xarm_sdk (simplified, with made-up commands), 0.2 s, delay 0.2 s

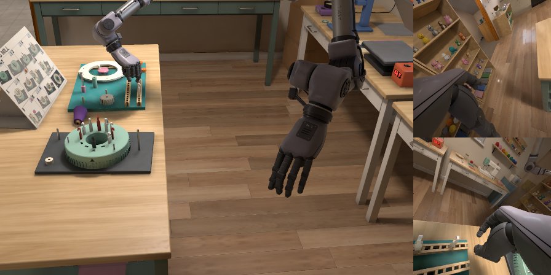R 218 -491 135, -3 4 -100, -21 98 5, 7, tips 14 31 124, 22 62 126, 5 44 74, -11 40 66, -27 38 59. L 592 424 327, 0 0 -100, -100 0 0, 96, tips 15 12 123, 26 -105 124, 5 -106 125, -16 -106 122, -40 -102 103. Base. Camera 1349 761 947, -67 -51 -55, -62 78 3
right.set_servo_cartesian([217.6, -490.8, 134.7, 177.2, -1.0, -167.9])
right.set_gripper_position(61)
right.move_thumb(14.4, 31.0, 124.5)
right.move_index(21.8, 62.1, 125.8)
right.move_middle(5.0, 43.6, 74.3)
right.move_ring(-11.3, 40.4, 65.9)
right.move_little(-27.1, 37.9, 59.1)
left.set_servo_cartesian([592.2, 424.2, 326.8, 180.0, -0.1, -90.0])
left.set_gripper_position(850)
left.move_thumb(15.0, 12.0, 123.1)
left.move_index(25.9, -105.4, 124.4)
left.move_middle(5.0, -106.2, 125.3)
left.move_ring(-16.1, -106.3, 121.7)
left.move_little(-39.7, -102.0, 103.2)
base.move(0.0, 0.0, 0.0)

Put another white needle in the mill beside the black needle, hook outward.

right.set_servo_cartesian([179.6, -502.5, 120.1, 177.2, -1.0, -160.7])
right.set_gripper_position(57)
right.move_thumb(14.5, 30.9, 124.5)
right.move_index(21.2, 62.2, 125.8)
right.move_middle(5.0, 43.7, 74.4)
right.move_ring(-11.6, 40.9, 65.5)
right.move_little(-27.4, 37.9, 59.2)
left.set_servo_cartesian([592.4, 424.4, 327.1, 180.0, 0.0, -90.0])
base.move(0.0, -0.1, 0.0)
